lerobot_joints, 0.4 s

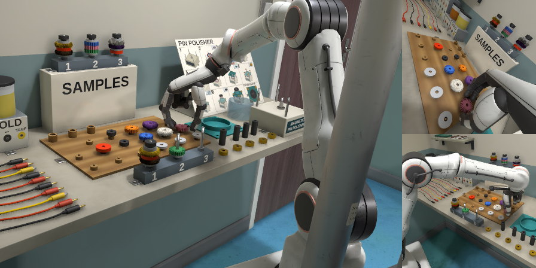R joints 13 24 87 21 68 -102, 690 -13 28, -1 0 -100, 62 78 0, 45, tips 21 33 177, 34 100 178, 9 99 178, -14 57 94, -30 55 85. Torso joints 394. Base. Camera -360 558 463, 80 -49 -36, -49 -87 10
{"j1.pos": 13.0, "j2.pos": 24.4, "j3.pos": 86.9, "j4.pos": 20.9, "j5.pos": 68.2, "j6.pos": -101.6, "grip.pos": 33, "thumb_x.pos": 20.7, "thumb_y.pos": 33.3, "thumb_z.pos": 176.7, "index_x.pos": 33.9, "index_y.pos": 99.8, "index_z.pos": 178.3, "middle_x.pos": 8.6, "middle_y.pos": 99.2, "middle_z.pos": 177.8, "ring_x.pos": -14.0, "ring_y.pos": 57.1, "ring_z.pos": 93.6, "little_x.pos": -30.1, "little_y.pos": 55.2, "little_z.pos": 84.7, "t1.pos": 394.0, "forward.pos": 0.0, "left.pos": 0.0, "turn_left.pos": 0.0}

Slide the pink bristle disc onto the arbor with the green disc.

{"j1.pos": 13.1, "j2.pos": 24.5, "j3.pos": 87.3, "j4.pos": 21.3, "j5.pos": 67.7, "j6.pos": -101.9, "grip.pos": 31, "thumb_x.pos": 21.2, "thumb_y.pos": 36.2, "thumb_z.pos": 176.7, "index_x.pos": 33.9, "index_y.pos": 96.9, "index_z.pos": 178.3, "middle_x.pos": 8.6, "middle_y.pos": 96.8, "middle_z.pos": 177.8, "ring_x.pos": -14.0, "ring_y.pos": 57.1, "ring_z.pos": 93.6, "little_x.pos": -30.4, "little_y.pos": 55.0, "little_z.pos": 84.6, "t1.pos": 394.1, "forward.pos": 0.0, "left.pos": 0.0, "turn_left.pos": 0.0}
